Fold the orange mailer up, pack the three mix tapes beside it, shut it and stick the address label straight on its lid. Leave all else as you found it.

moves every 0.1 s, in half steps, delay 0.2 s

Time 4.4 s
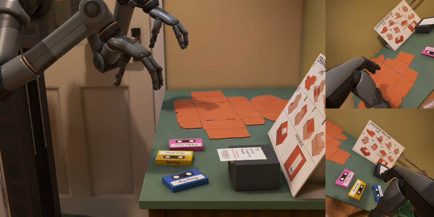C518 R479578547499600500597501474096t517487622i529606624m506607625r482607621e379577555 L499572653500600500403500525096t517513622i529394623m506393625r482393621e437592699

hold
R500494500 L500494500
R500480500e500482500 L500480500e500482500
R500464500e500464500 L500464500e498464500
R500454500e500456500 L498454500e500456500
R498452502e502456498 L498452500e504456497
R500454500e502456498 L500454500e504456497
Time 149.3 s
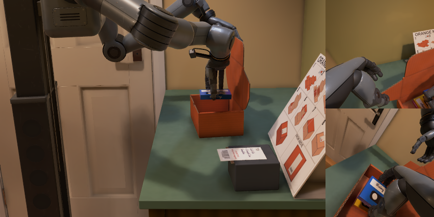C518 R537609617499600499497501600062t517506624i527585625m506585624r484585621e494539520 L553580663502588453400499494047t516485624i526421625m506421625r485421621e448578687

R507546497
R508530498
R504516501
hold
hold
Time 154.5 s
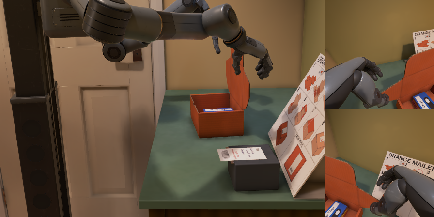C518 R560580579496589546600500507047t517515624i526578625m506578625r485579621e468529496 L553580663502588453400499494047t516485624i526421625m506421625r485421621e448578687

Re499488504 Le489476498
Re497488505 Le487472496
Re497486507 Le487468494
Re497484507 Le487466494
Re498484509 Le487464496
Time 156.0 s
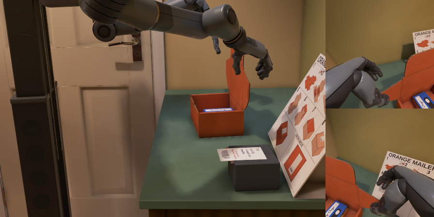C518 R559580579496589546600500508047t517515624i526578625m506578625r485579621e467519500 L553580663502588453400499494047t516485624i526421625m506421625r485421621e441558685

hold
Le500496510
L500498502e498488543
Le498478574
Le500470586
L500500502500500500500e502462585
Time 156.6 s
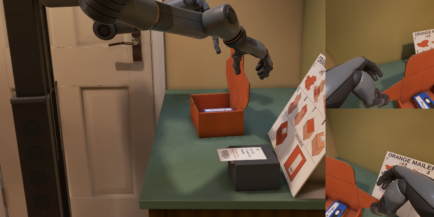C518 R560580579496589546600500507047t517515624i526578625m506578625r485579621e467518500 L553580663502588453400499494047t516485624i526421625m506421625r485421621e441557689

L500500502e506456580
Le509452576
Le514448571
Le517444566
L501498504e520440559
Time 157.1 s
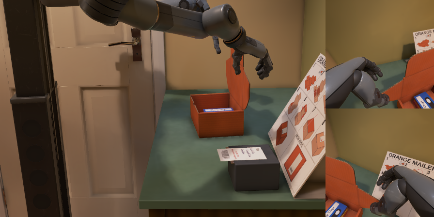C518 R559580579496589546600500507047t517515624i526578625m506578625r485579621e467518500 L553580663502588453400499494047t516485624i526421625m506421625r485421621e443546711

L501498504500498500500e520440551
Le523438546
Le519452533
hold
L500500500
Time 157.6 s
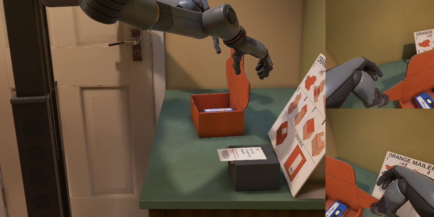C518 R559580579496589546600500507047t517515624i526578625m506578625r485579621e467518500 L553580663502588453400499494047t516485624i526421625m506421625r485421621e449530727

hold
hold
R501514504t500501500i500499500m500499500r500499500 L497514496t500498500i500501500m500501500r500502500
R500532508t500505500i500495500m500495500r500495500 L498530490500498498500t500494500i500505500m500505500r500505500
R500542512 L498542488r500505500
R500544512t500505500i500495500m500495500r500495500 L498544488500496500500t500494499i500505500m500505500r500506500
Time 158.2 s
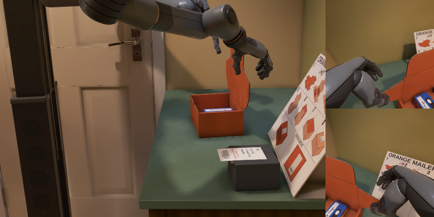C518 R560581579496589546600500508047t517515624i526578625m506578625r485579621e467519501 L553581663502588453400499494047t516485624i526422625m506422625r485422621e450528728

R500542510502502500500t500504500i500495500m500495500r500495500 L498542488t500495499i500505500m500505500r501506500
R500536510t500504500i500495500m500495500r500495500 L498536488502498498500t500495500i500505500m500505500r501506500
R499520506t500504500i500495500m500495500r500495500 L499520494502498498500i500505500m500505500r501506500
R498506502t500505500i500495500m500495500r500495500 Lt500497500i500505500m500505500r501506500
Rt500505500i500495500m500495500r500495500 Lt500495500i500505500m500505500r501506500
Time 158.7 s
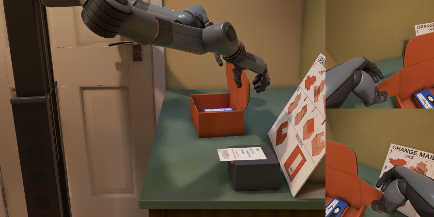C518 R560591582496588547600500507033t517521624i526571625m506571625r485571621e467527505 L553591660504588453400500491032t516477623i526429625m506429625r485430621e448536722

Rt500505500i499495500m500495500r500495500 Li500505500m500505500r501506500
Rt500505500i499495500m500495500r500495500 Lt500496500i500505500m500505500r501506499
Rt500505500i499494500m500495500r500495500 Lt500495500i500505500m500505500r501506499
Rt500505500i499494500m500495500r500495500 Lt500495500i500505500m500505500r501506500
Rt500506500i499494500m500495500r500495500 L500498500t500495500i500505500m500505500
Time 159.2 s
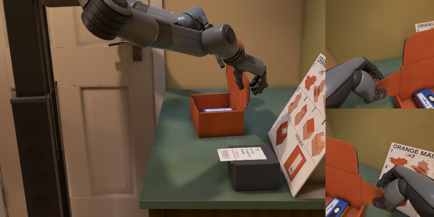C518 R560593583497588547600500507017t517529624i525562625m506562625r486563621e467528506 L553593660505588453400500490017t517471624i525437625m506437625r486440621e448536722

Rt500506500i499494500m500495500r500494500 Lt500495500i499505500m500505500r500505500
Rt500506500i499494500m500495500r500494500 Lt500495500i499505500m500505500
Rt500506500m500495500r500495500 Lt500495500i499506500m500505500
Rt500503499i500496499m500499500r500495500 Lt500498500i500503500m500501500
Rt501508497i500494497m500499498r500494500 Lt501494498i500503499m500502499r500503500
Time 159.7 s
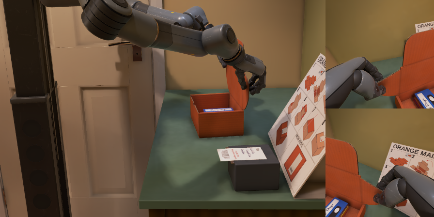C518 R560593583497588547600500507002t517536624i524555625m506555625r487556621e467528506 L553593660505588453400500490003t517464624i524444625m506444625r487447621e448536722

Rt502513495i499492497m500497498 Lt502489496i500504497m500503498
Rt502515494i499492496m500497498r500497499 Lt502486495i500506497m500504498
R500500500t501512496i499493497m500498499r500497498
Rt501510497i499494497 Li499508497m500506497r500501500
Rr500498499
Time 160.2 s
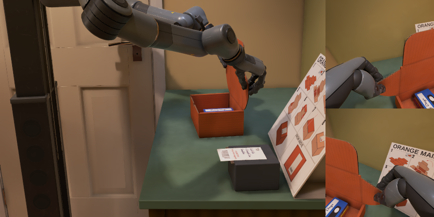C518 R560593582497588547600500507000t517538624i524553625m506553624r487549622e467528506 L553593660505588453400500490000t517461623i524446625m506446625r487451621e448536722

hold
Rm500499500r500499500 Le511482512
L500498500e524458528
Le533446532
Le536444530
Rr500497499 Le536444526
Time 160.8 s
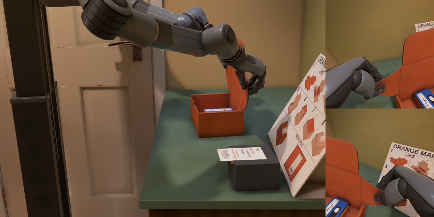C518 R560593582497588547600500507000t517538624i524553625m506553624r487550622e467528506 L553593659505588453400500490000t517461623i524446625m506446625r487452621e450532724

Le534448520
L500496502e533450514
Le531454510
R494500501502508500500 L498498500498492500500e515476505
R488500500502522502500 L489500498496478501500e490510500
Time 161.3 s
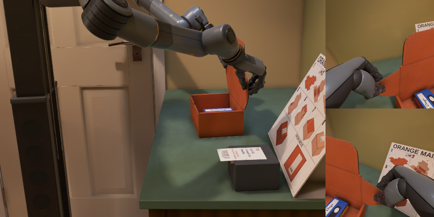C518 R560593582497588547600500507000t517538624i524553625m506553625r487549622e467528506 L553593659505588453400500491000t517461623i524446625m506446625r487452621e460518730

R482500501505532503500 L483500495494468501500
R476500503507540503500t501511496m500498499 L478500494494460501500
R476500505506544501500t501512496i499493498r500497498e440558536 L478500490494456499500
R477500507508546500500t501514495i499492497r500496498e443554544 L475500489492456500500
R475502509510546500500e445552552 L475500485490456500500
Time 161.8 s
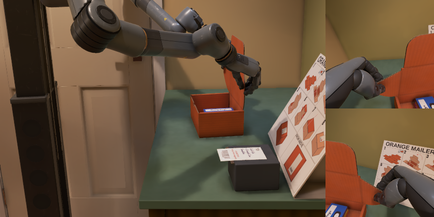C518 R557593583506587549599502485000t517538624i524553625m506554625r487549622e458537510 L550593659514587453405499469000t516461623i524447624m506446625r487452621e457521730

R472502514510546500500r500497499e444550558 L474502481489456498500
R471502518512546500500e447546563 L473502475489456496500
R472502522514546499500e452542568 L476502470487456496500
R475502527514544497500e459536571 L479502467487458496500
R478502531513544495500e464532576 L483502463489458496500
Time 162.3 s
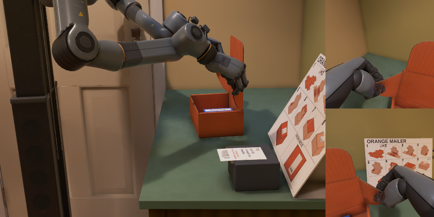C518 R550593585527583548584505445000t517538624i524553625m506553624r487549621e443550523 L544593656535583456426496433000t516461623i524447625m506445625r487453620e449534724

R480502534513544495500e473526579 L486502462489456494500
R485500538513544493500e483522579 L488502460488458492500t502487496i499509497r500496502
R489500539511540494500e499516565 L492502461490462492500
R493500538509534496500e517508546 L497502464493466495500e517528440
R498500529506524497500e519504525 L501500473495476497500e521514459
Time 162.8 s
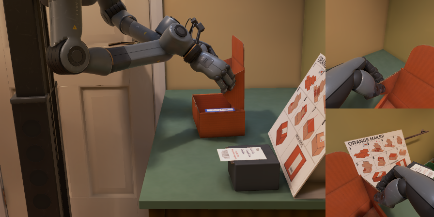C518 R546593591549577541554510417000t517538624i524555625m506553624r487547620e434558543 L541593648555576466459490410000t517461623i524445625m506446624r488455619e446548708

L501500484e513504483
Rr500501500
hold
Rt500512495 Lt500488496i499511496m500505498
Rt500506498i500495498m500499499 Lt500494498i500505498m500502499r500499501
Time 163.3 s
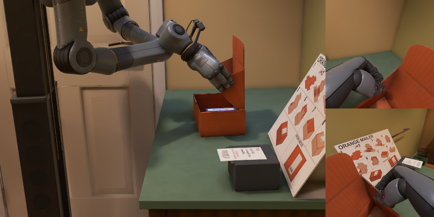C518 R545594596558575533538512408000t518538624i524556626m506553624r487547620e437559550 L541593644563574475476488404000t518461624i524443626m506446625r488454620e449551699

Rt500499500i500499500m500499500r500499500 Lt500501500i500499500m500499500r500500499
Rt500499500i500501500m500501500r500501500 Lr500499500
Rt500498500i500501500m500502500r500502500 Lt500502500i500499500m500498500r500498500
Rt500498500i500502500m500503500r500503500 Lt500502500i500499500m500498500r500497500
Rt500497500i500502499m500504500r500504500 Lt500503500i500498500m500497500r500496500
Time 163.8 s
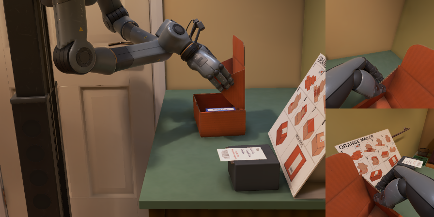C518 R545593596558574534538512408003t518537624i524558626m506554624r487548620e437559550 L541593644563573475475488404003t518462624i525441626m506445625r487454620e449551699

Rt499492500i501509499m500509500r499514501 Lt500508500i501493499m500492500r499490500
Rt499487500i501511497m500512500r498518501 Lt499513500i501487499m500488500r498480502
Rt499483500i502517497m500512500r498520501 Lt499517500i501486497m500484500r498478501
Rt500482500i502520498m500515500r498518500 Lt499518500i502481497m500481499r498478501
Rt500483500i501516501m500520500r498519500 Lt500518499i501485499m500478498r498480500
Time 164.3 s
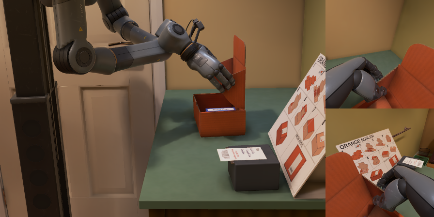C518 R545593597558574534539512409020t517529624i525567625m506564624r486561621e437559549 L541593643563574474475488404019t518470624i525432626m506436625r486442620e449551700

Rt500489500i501508502m500519499r499512500 Lt500512500i501491501m500481498r499488500
Ri500501501m500514499r499507500 Lt500506500i500498501m500487498r499493500
Rm500502500r500503500 Lt500502500m500497500
Rm500496501 Lm500505501
Rr500501499 Lm500508502
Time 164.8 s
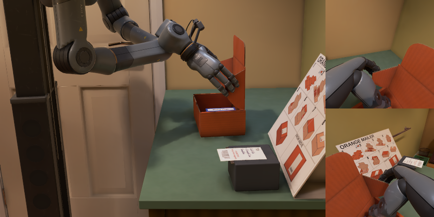C518 R545593597558574534539512409063t517508624i527587625m506589624r484585621e437559549 L541593643563574474475488404065t517492624i527413624m506408623r484415621e449551700

R499500496500496500500 L501500506500506500500e491500504
R500502490498488500500 L504502511502514502500m500504501e478500512
R498502480494478501500r500499500 L504502520504522501500m500503500e479492529
R494502471492472502500 L505502526506530501500
R488502462492468500500 L496502533507532503500m500501500
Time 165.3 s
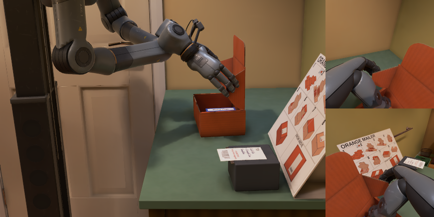C518 R545594596556575536543512410063t517507624i527586625m506587625r484588620e437559547 L541593644561574472470488405063t517493624i527414625m506413625r484414621e447551701

R481500453492466500500 L482500544507534505500
R490500451495458495500 L486498552506542499500m500499500
R513498451502448487500e502446396 L501498557502550489500e476426586
R532498453507442482500e522436396 L519498557499558482500e482422577
R542502455511438482500 L535500556494564479500e484438554
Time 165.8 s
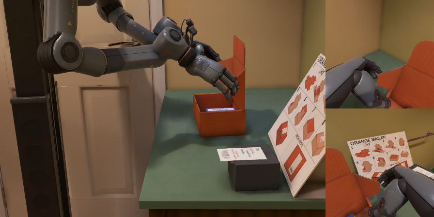C518 R542594585543577547569505428063t517507624i527586625m506586625r484587621e432553528 L539593654548577458441493419062t517493624i527414625m506414625r484414621e441541718

R548506462512440488500 L544506548489564484500e487476519
R547508470513446493500 L548510539486562489500
R541508480513458495500 L542510528486550492500
R531506484510470498500 L530508519491534496500
R517502491504484499500 L518502509495518497500
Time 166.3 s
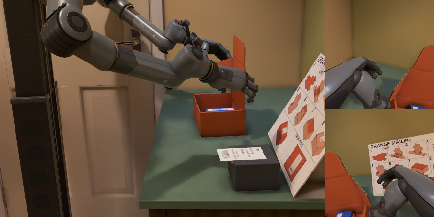C518 R551595576519567572597499475063t517507624i527586625m506586625r484587621e445535505 L547594666527567430406502465063t517493624i527414625m506414625r484414621e439531728

L505500503498508498500
hold
R500498500500500500500
hold
hold
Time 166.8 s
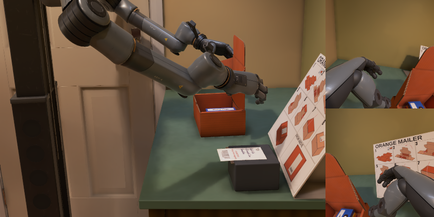C518 R555596574509563577599498489063t517507624i527586625m506586625r484587621e454530503 L551595668515563424402502482063t517493624i527414625m506414625r484414621e442533725

hold
R512500512506492501500 L512498489494508501500
R525498524510482500500 L522498477490516500500
R535498534510480500500 L529500462490518500500
R531500545511480502500 L527500452490518502500
